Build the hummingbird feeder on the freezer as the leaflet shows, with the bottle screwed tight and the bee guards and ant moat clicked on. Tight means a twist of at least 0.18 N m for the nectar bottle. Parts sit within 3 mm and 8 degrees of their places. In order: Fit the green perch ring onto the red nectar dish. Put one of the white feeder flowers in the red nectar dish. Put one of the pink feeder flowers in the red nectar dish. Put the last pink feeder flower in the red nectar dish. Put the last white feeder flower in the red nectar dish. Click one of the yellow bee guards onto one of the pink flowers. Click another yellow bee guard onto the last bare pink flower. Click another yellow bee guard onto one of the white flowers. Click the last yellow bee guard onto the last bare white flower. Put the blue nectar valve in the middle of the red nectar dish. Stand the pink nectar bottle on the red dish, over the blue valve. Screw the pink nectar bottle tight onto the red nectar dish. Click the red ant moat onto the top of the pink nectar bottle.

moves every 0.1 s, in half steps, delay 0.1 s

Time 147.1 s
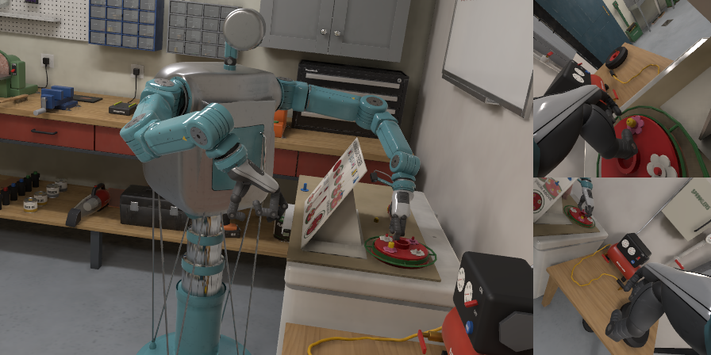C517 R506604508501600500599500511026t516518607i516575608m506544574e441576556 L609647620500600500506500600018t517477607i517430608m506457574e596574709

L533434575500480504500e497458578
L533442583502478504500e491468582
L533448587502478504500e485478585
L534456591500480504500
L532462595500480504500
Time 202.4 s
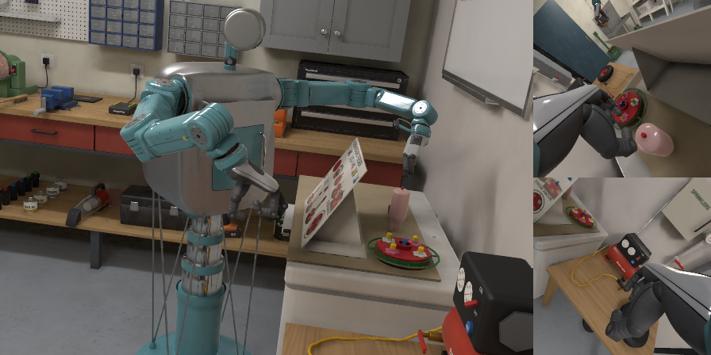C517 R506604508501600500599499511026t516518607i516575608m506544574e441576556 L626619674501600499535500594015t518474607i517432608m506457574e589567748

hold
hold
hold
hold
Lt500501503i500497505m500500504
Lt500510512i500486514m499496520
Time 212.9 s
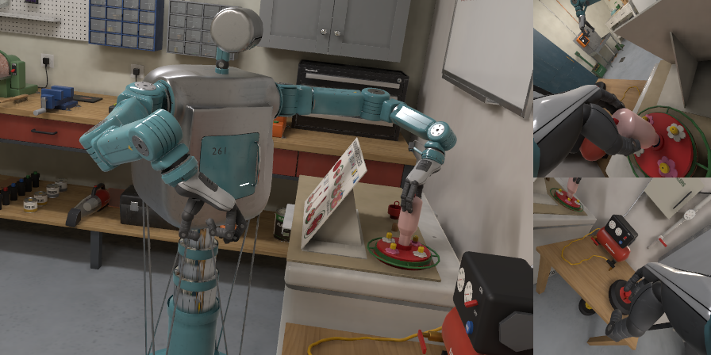C517 R486604478500600500600500502026t516518607i516575608m506544574e426576531 L618625623500600500559500581047t515489624i524426625m506426625e595567698

L502498502
L502506500
L502510500
L500512500
L500500500
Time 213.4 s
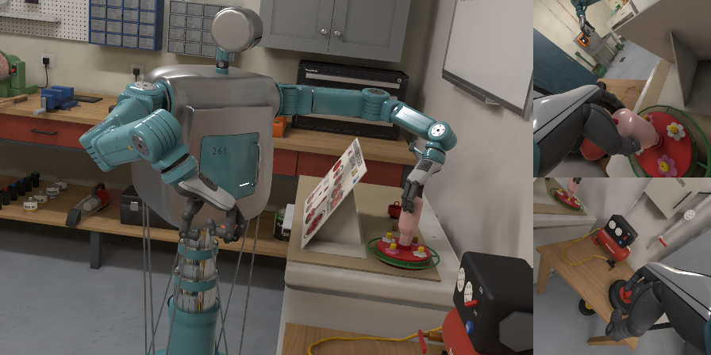C517 R486604478500600500600500502026t516518607i516575608m506544574e426576531 L619625624500600500559500581047t515489624i524426625m506426625e595567698

hold
L500500500
hold
hold
hold
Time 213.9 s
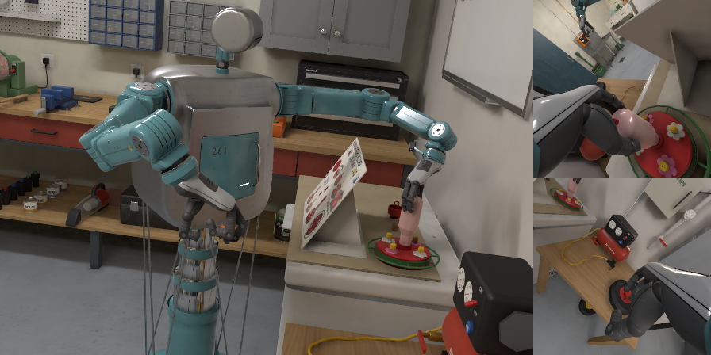C517 R486604478500600500600500502026t516518607i516575608m506544574e426576531 L619625624500600500559500581047t515489624i524427625m506427625e595567698

L500502500
L500508500
L500510500
L500508500
hold
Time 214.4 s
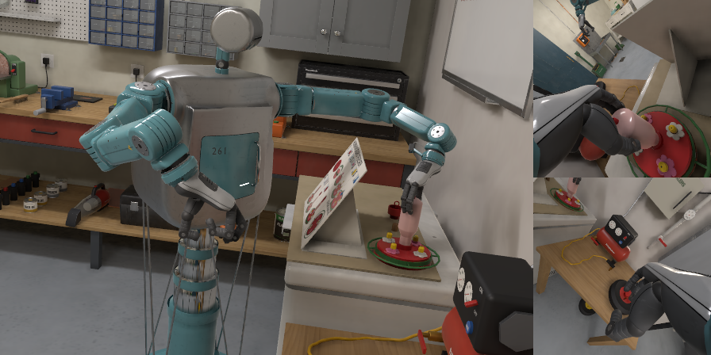C517 R486604478501600500600499502026t516518607i516575608m506544574e426576531 L618626624500600500559500581047t516489624i524426625m506426625e595568698

hold
L502506502500506500500
L500506502500534500500t502474496i498513498m500513496
L500506502500566500500t501475496
L500506502502588500500t501476496i498512497
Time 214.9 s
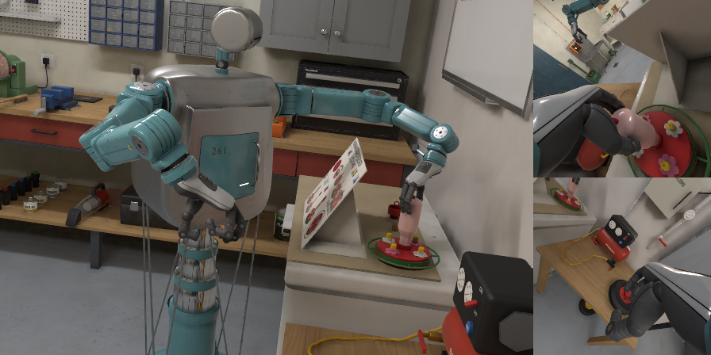C517 R486604478501600500600499502026t516518607i516575608m506544574e426576531 L618626624501600500571500570048t516489624i523426626m506426625e596568695

L501506504502600500500m500512496
L501506504500600502500
L502506502500592502500
L502506502502560500500t500477497i499512498
L500506500502524500500
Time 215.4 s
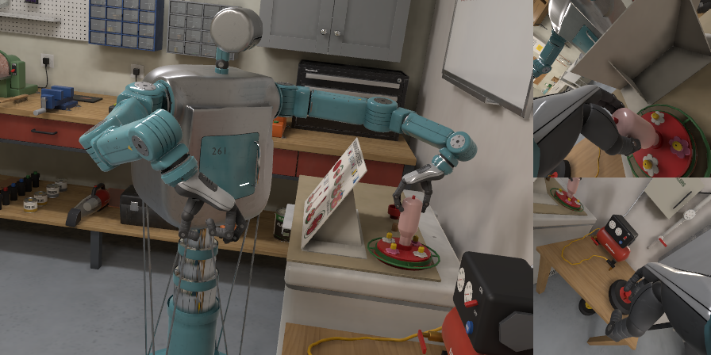C517 R486604478500600500600500502026t516518607i516575608m506544574e426576531 L618627624500600500600500494048t517489624i523426625m506426625e596570671

hold
hold
L502500500
hold
hold
L500502500
L500500500
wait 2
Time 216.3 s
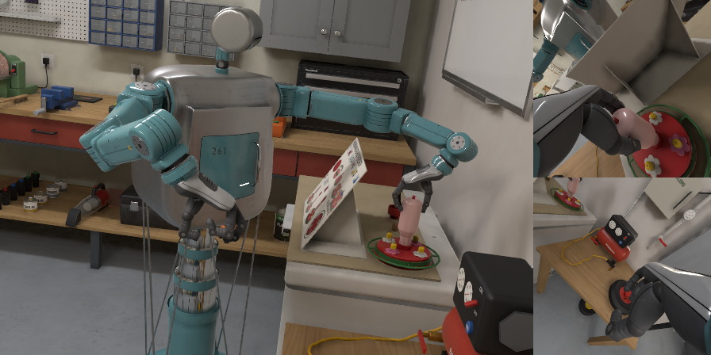C517 R486604478500600500600500502026t516518607i516575608m506544574e426576531 L618627624500600500599500489048t516489624i524426625m506426625e596570668

hold
L500504500500498500500t499483498i499509498m500509497
L502506500t500494500i500503500m500503500
L502506500500494502500t500501500i500499500m500499500
L502506500500488502500t500501500i500499500m500499500
L502504500500462500500t500502500i500498500m500499500
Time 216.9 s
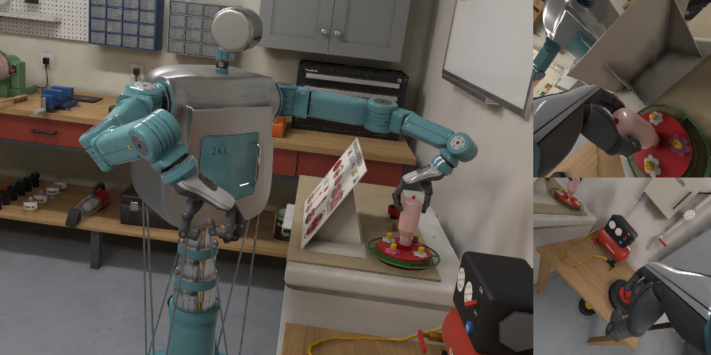C517 R486604478501600500600499502026t516518607i516575608m506544574e426576531 L618627624500600500600500493051t516490624i524424626m506425626e596570668

L500500500500432500500t500502500i500498500m500498500
L500498500500410500500t500505500i499493500m500493500
L502498500498396500500t500505500i500490500m500490500e501492609
L502496500498390500500t500502500i500493500
L500496500498388500500t500498500
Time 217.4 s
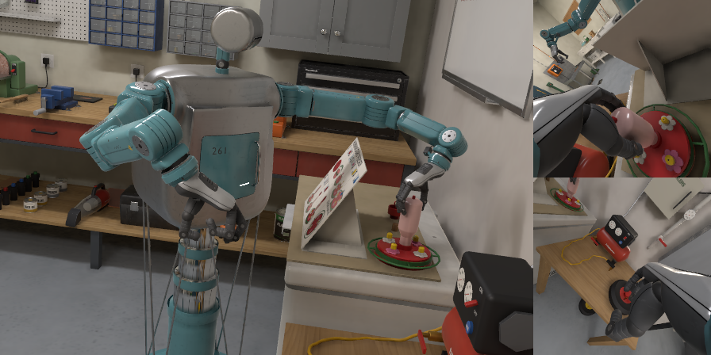C517 R486604478501600500600499502026t516518607i516575608m506544574e426576531 L619627624500600501579499561065t516495624i524415626m506416626e597570687

L500498500498392500500
L500498500498398500500
L500498500498406500500
L500498500498414500500
L502498500498420500500
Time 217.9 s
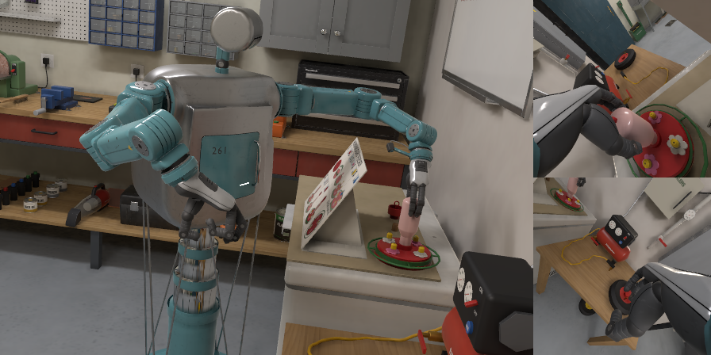C517 R486604478501600500600499502026t516518607i516575608m506544574e426576531 L619627624500600501498499600064t516493624i524414626m506413626e591569711

L502500500498424500500
L502500500498442500500
L502500500500470500500
hold
L500500500500500500500
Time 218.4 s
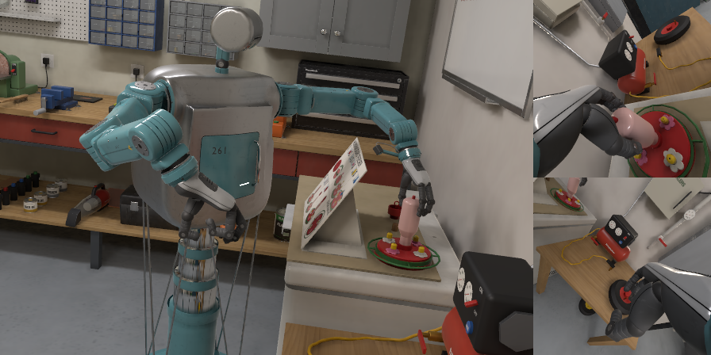C517 R486604478500600500600500502026t516518607i516575608m506544574e426576531 L619626624500600500451500587064t516493624i524414626m506413626e589569715

hold
hold
Lt499495500i500504500m500505500
L500502500500502500500
L500500500500504502500t500495500i500504500m500505500
L500500500500506502500t500496500i500505500m500505500
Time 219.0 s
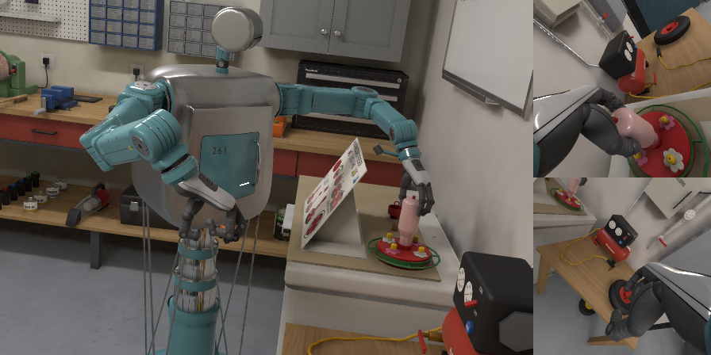C517 R486604478500600500600500502026t516518607i516575608m506544574e426576531 L619626624500600500452501588058t515490624i524417626m506417626e589569715

L500500500500508500500t500496500m500506500
L500500500500512500500t500501500i500505500m500506500
L500502500500530500500i500502500m500500499
L498506500502556500500t500492499i500503499m500504498
L500508502502576500500t500482498i499506499m500507498
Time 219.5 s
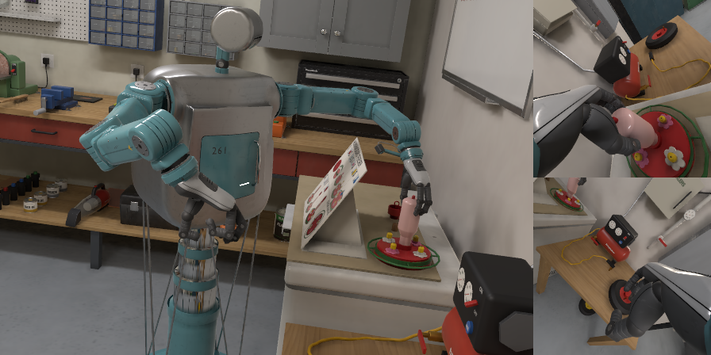C517 R486604478500600500600500502026t516518607i516575608m506544574e426576531 L619627624500600500464500593052t515489625i524422626m506422626e589569715

L500506502500590500500t501477497i499509499m500510498
L498508500500598500500i499510499
L498508500500604500500t500479496i499512498m500512497
L498508500500606500500i499511498m500512498
L498508500502606500500
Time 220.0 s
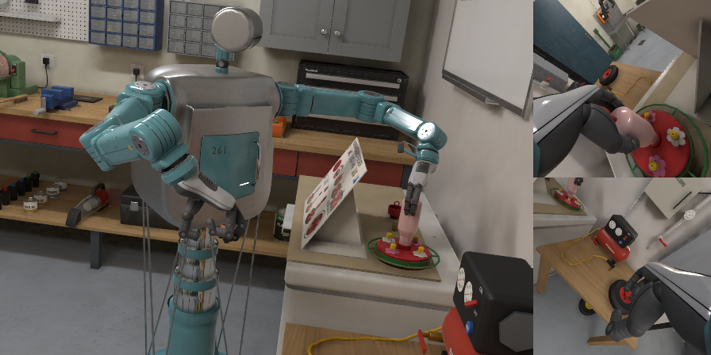C517 R486604478500600500600500502026t516518607i516575608m506544574e426576531 L619627624500600500543500590048t516485624i524423625m506423625e594571703

L498506502502606500500
L500508502502608500500
L500508502502598500500
L500506502504570499500
L500506502504540499500
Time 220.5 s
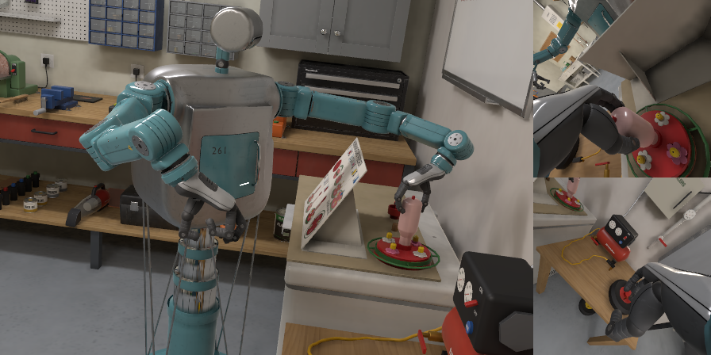C517 R486604478500600500600500502026t516518607i516575608m506544574e426576531 L618627625500600499599500517048t516486624i524424625m506424625e596574676

L500506502502518500500
hold
hold
L500500500500500500500
hold
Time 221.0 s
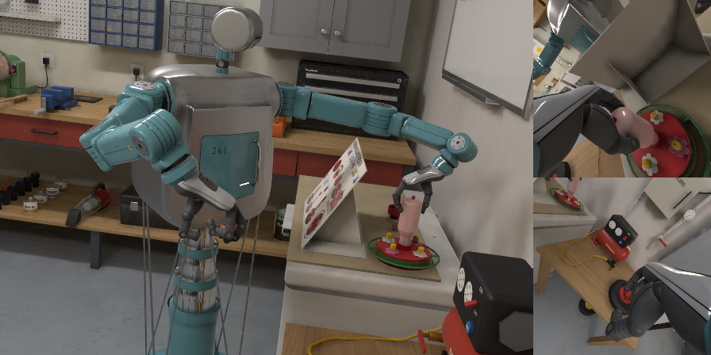C517 R486604478500600500600500502026t516518607i516575608m506544574e426576531 L618627625500600499600500499048t515486624i524424625m506424625e596574671

hold
hold
L500504502504498499500t500483498i499507499m500508498
L500506502504496499500t500494500i500502500m500503500
L500506502504494497500t500501500i500499500m500499500
L500506502504488499500i500499500
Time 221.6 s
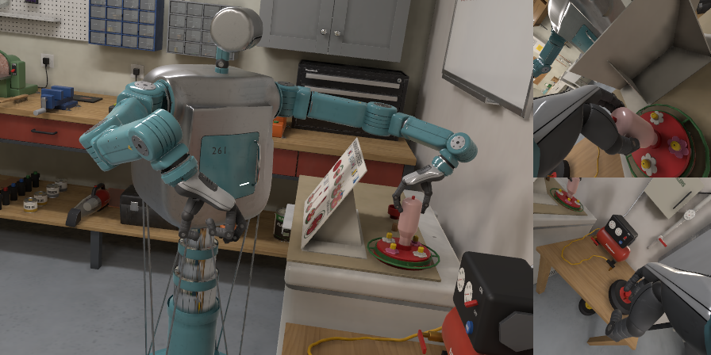C517 R486604478501600500600499502026t516518607i516575608m506544574e426576531 L618627625500600500600500500049t515487624i524423625m506423625e596574671

L502504502502462500500t501501500i500498500m500498500
L502502500500432500500t501502500i500497500m500498500
L500498500500410500500t501505500i500494500m500493500
L500496500500396500500i500493500m500491500e497494609
L500496500500390500500t500503500m500494500
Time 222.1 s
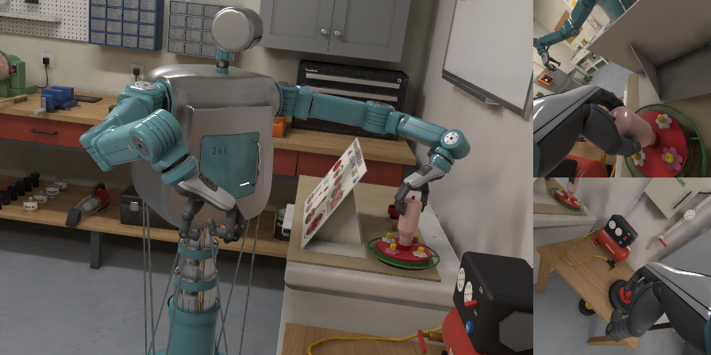C517 R486604478500600500600500502026t516518607i516575608m506544574e426576531 L619628625500600502585499552059t515492624i524418625m506417626e596575683

L500496500498388500500t500501500m500498500
L500496500498392500500m500501500
L502496500498396500500t500499500
L500498500498404500500
L500496498498412500500
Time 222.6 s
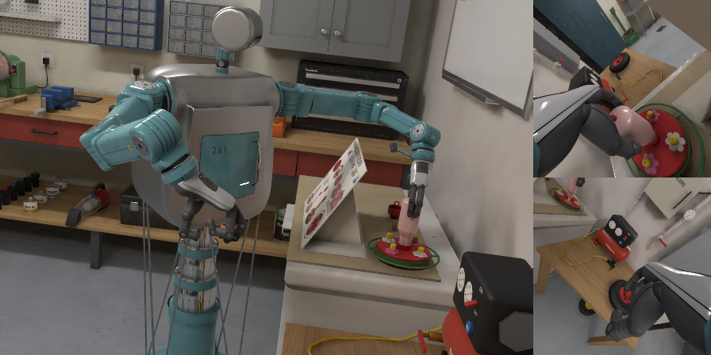C517 R486604478501600500600499502026t516518607i516575608m506544574e426576531 L619627625499600502504498600064t515493624i524414625m506414626e592572709

L500496498498432500500
L500498498498458500500
L502500500498480500500
L500500500500492500500
L500500500
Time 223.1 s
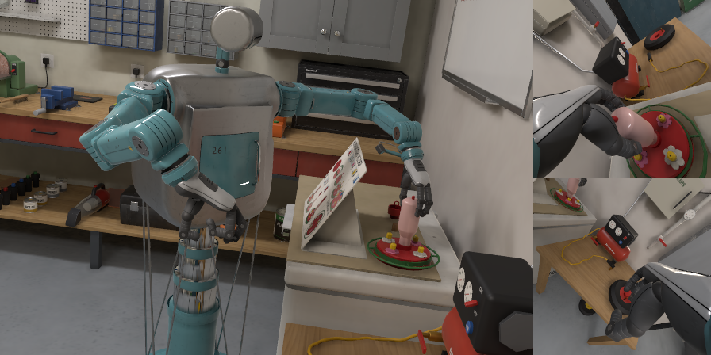C517 R486604478500600500600500502026t516518607i516575608m506544574e426576531 L619627624498600500461500592064t515493624i524414625m506414626e589570715

hold
Lt500499500i500501500m500501500
L500500500500502500500t500495500i500506500m500505500
hold
L500500500500504498500t500495500i500505500m500505500
L500500500500506498500t500496500i500505500m500505500
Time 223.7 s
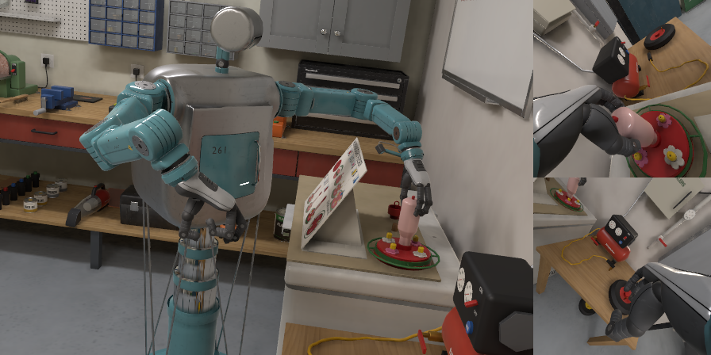C517 R486604478500600500600500502026t516518607i516575608m506544574e426576531 L619627624499600500462500592055t516489624i524419625m506418626e589570715

L500500500500508498500t499496500i500505500m500505500
L500502500500512500500t499501500i499500500m500506500
L498506500500532500500t500496500i499502500m500502499
L498508502502560500500t500487498i499506499m500505498
L501510504502582500500t501479497i499510499m500508498
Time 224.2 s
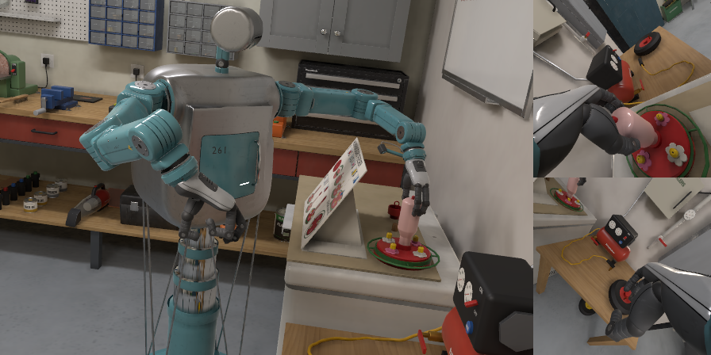C517 R486604478500600500600500502026t516518607i516575608m506544574e426576531 L619627624500600500480500598050t516487624i524421625m506422625e589571715

L500508502500594500500t501479497i499511499m500510498
L500506502500602500500t501479497i499512499m500512498
L500508502502606500500
L500508502502606502500
L501508504502606502500i499512498
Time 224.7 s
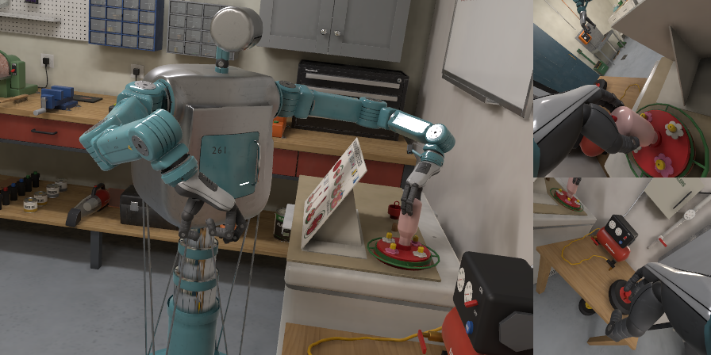C517 R486604478500600500600500502026t516518607i516575608m506544574e426576531 L619627624501600499564500577048t516485624i524422626m506422625e594574700

L503508504502602500500
L503508504502590500500
L503508504504568499500
L503506504504534499500
L503506504504510497500
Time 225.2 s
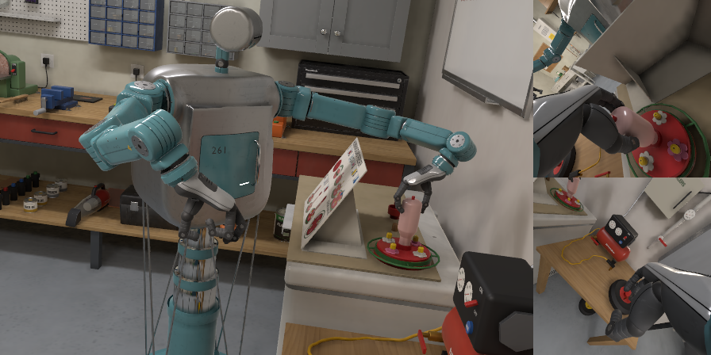C517 R486604478500600500600500502026t516518607i516575608m506544574e426576531 L619627624499600499599501510047t515485624i524422625m506423625e596576674

hold
L503506504502500500500
hold
hold
L502500500500500500500
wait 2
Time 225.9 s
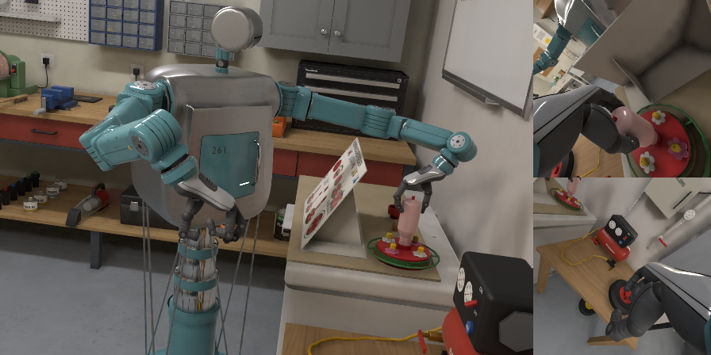C517 R486604478501600500600499502026t516518607i516575608m506544574e426576531 L619627624499600499600501508047t515485624i524422625m506423625e596576672

L500502502
hold
Lt501483497i499509499m500509498
L500504502502498500500t500493499i500503499m500503499
L501506504504496497500t500501500i500499500m500499500
L503506504504494497500t500501500m500499500
